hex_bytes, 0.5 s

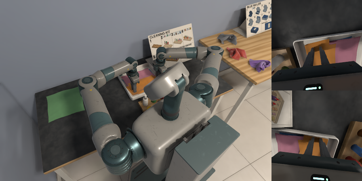R 142 990 983, -3 100 -2, 43 0 -90, 22. L -48 990 891, 3 100 1, -43 1 90, 22. Base. Camera 1810, -3 75 66, 100 4 0

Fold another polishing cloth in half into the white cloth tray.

7E97C28067F07FE777D3181B7C88037EE7FC767D33800800800
